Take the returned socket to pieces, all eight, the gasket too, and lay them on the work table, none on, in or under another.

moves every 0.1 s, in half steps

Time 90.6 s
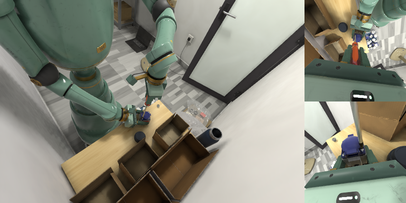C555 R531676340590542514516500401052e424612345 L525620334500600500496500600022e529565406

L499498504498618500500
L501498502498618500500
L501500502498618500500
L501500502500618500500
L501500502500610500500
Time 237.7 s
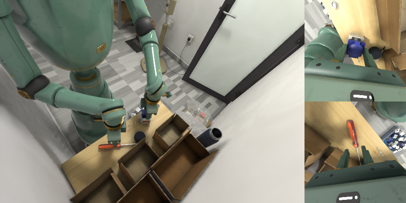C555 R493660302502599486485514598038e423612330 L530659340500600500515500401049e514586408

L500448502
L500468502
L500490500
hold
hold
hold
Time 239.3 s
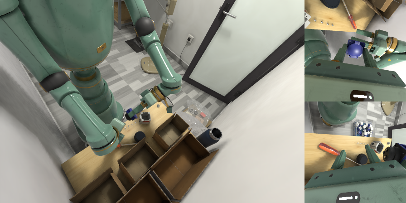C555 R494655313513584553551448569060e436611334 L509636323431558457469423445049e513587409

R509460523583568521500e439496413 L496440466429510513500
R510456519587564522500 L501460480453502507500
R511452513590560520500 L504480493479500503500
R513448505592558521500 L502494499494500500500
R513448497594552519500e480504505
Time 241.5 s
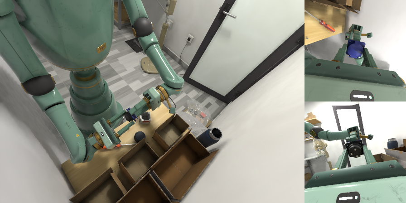C555 R507627316574466557561500421046e425612333 L509627318426534442473406479049e511587407

R512492511
R508494508
hold
hold
hold
R498498501
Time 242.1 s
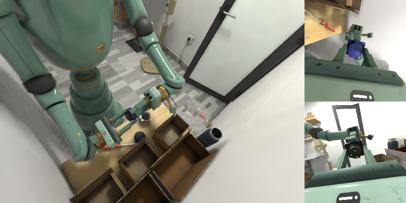C555 R508626317575466557561500421046e426612334 L509626318426534442473406479049e512587407

R493500496500500498512
R495502497
hold
R498500500
hold
R501502502
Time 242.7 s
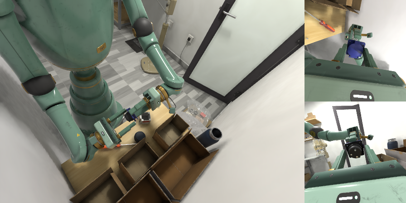C555 R507627316574466557561500421058e425612334 L509627318426534442473406479049e511587407

R507504506
R508504508
R508504508
hold
hold
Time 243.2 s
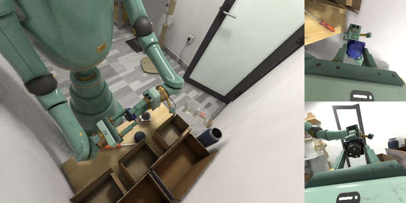C555 R509628318574465557561500421058e427612334 L509627318426534442473406479049e511587407

R500500502500500500489
hold
hold
hold
R500498500500500500494
R500500500
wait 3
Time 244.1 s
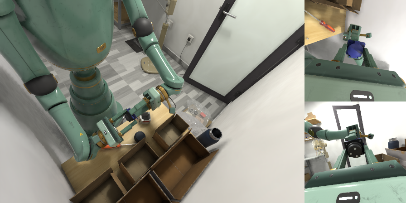C555 R509628318574465557561500421051e427612334 L509627318426535442473406479049e511587407

R500500500500500502510
R500500500500500502505
hold
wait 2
R498500500
R496500499500500500491
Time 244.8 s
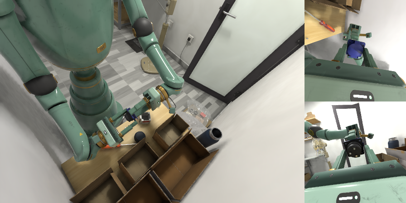C555 R509628318574466557561500421056e427612334 L509627318426534442473406479049e511587407

R498498500
hold
hold
R498498500500500498496
R498500500
hold
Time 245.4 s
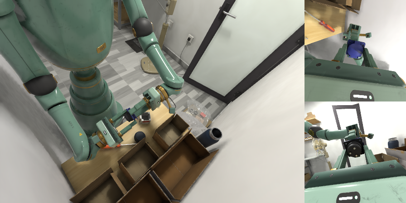C555 R508628318574466557561500421050e427612334 L509626317426534442473406479049e511587407

hold
L500498502
hold
hold
R495502497
R490504491
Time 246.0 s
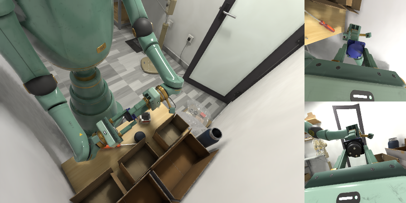C555 R508628318574465557561500421050e427612334 L508626317426534442473406479049e511587407

R478510482e494500490
R468514473e490500483
R466516473500500502507e485498478
R474516481497500503506 L503498503
R487530493488500516500 L508494508
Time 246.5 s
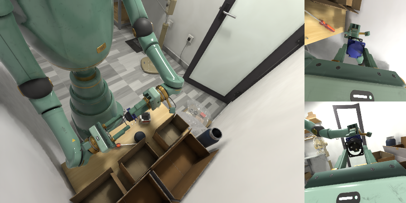C555 R502632312575467558561500421046e424612330 L509626318426534442473406479049e511587407

R496534501484500521500 L512492511
R501518504488500514500
L501498502
hold
R500502500498500501500 L500500500
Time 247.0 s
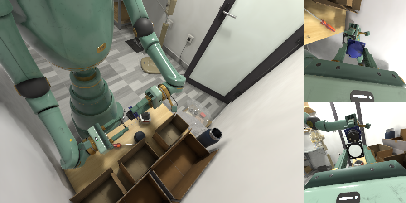C555 R501636313577479560561500421046e422612330 L510626319426534442473406479049e512587409

R499542506479500528500 L504508509510498500500
R495592511454500561500 L508520518527496500500
R491614512440500576500e472504536 L514544534551488500500
R490614508437500577500e486504540 L520566550577480499500
R488608505443502572500e498502534 L532574562588468495500
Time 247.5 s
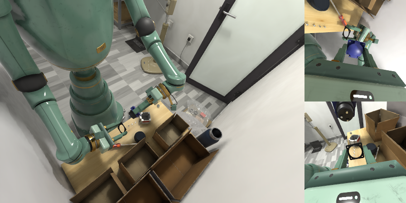C555 R500658315571541556562500422046e417613336 L513635326431554452476421444049e515588412

R487596503450502562500e505500528 L540570562587458489500
R487566501465500541500 L546564563582448484500
R494536500483500518500 L552556565578442478500
R498516500 L557546562568436474500
R498504500500500502516 L564538559562428468500
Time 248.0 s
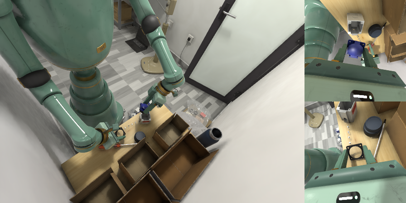C555 R498674315553574541561500421046e419613340 L527651343461590479511482402049e521587420

L568528558552422464500
L568518556543422459500
L552520540527440468500
R500498500 L528532521513466481500
R496488499 L514552512507482489500
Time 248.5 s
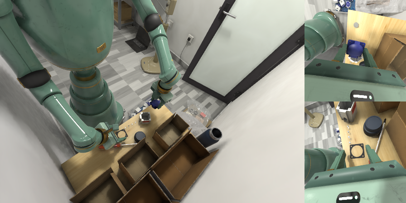C555 R498674315553574541561500421062e419613340 L542659355496600499562501422049e523587423

R493474496 L509564506502488492500
R495450497 L505560503501494494500
R500426500 L500544500
R501422504 L498528500498500500500
R505432505e496500499 L498514500
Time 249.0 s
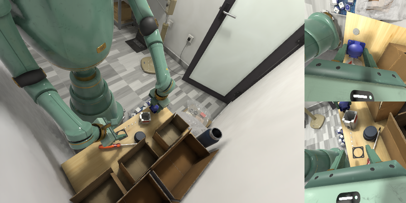C555 R497659315553574541561500421062e414613340 L543672356500600500566500425049e518589418

R505456505 L498506500
L500502500500500500500
R500498500 L500502500
hold
hold
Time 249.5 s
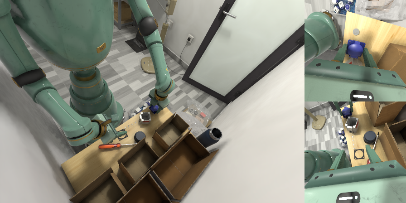C555 R498654315553574541561500421062e414613340 L543673356500600500567500425049e518589417

hold
L500502500500500500515
hold
hold
L498498500
L498498500
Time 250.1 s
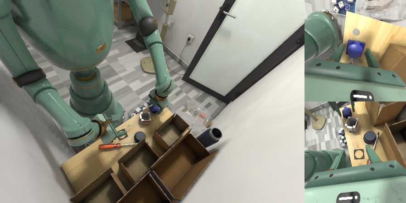C555 R498654315553574541561500421062e414613340 L543673356500600500567500425064e518589417

hold
L500498500
L500490500
L500474502
L500448502
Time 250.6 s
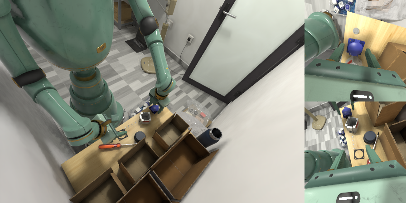C555 R498654315553574541561500421062e414613340 L543669356500600500567500425064e519589419

L500424502
L500406500
L500402500
L500422500e528480513
L500452500e519482505
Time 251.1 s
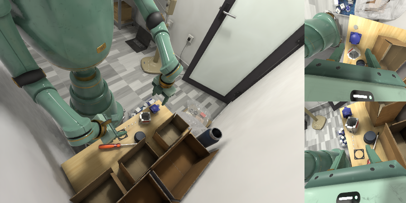C555 R498654315553574541561500421062e414613340 L543647356500600499567499426064e526586426

L500478502
hold
hold
hold
hold
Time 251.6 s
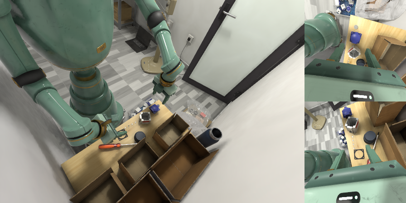C555 R498654315553574541561500421062e414613340 L543646356500600500567500426064e527585426

hold
hold
hold
hold
hold
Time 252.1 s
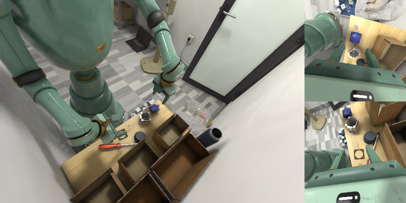C555 R498654315553574541561500421062e414613340 L543646356500600500567500426064e527585426

done
